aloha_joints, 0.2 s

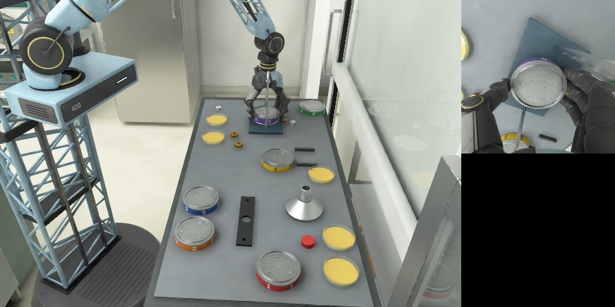R joints -42 51 6 95 -10 34 10, 542 513 52, 0 -1 -100, 71 71 -1, 100, tips 0 -62 176, 30 55 178, 0 61 178, -30 54 178. Torso joints 652. Base. Camera 1009 -757 787, -36 74 -57, 90 43 -1
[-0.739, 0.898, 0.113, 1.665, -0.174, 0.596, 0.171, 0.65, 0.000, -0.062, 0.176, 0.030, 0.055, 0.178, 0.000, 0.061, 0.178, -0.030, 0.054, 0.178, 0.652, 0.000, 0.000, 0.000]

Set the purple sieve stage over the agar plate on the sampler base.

[-0.739, 0.892, 0.114, 1.668, -0.173, 0.600, 0.171, 0.66, 0.000, -0.063, 0.176, 0.030, 0.055, 0.178, 0.000, 0.062, 0.178, -0.030, 0.055, 0.178, 0.652, 0.000, 0.000, 0.000]
